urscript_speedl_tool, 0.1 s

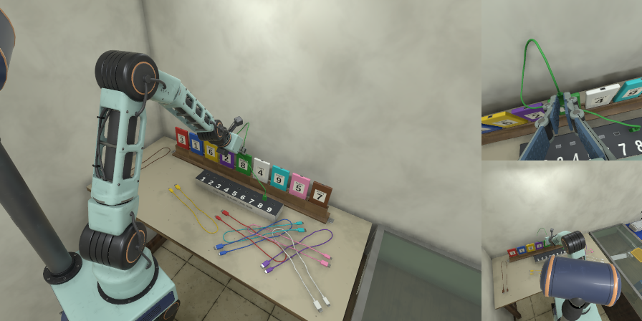R 23 673 914, 37 71 61, 86 0 -52, 11. Base. Camera 865, 2 62 78, 100 -3 0

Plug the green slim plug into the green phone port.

speedl(in_tool([-0.017, 0.001, 0.014, 0.00, 0.00, 0.00]), a=5)
rq_move(255)
set_base([0.000, 0.000, 0.00])
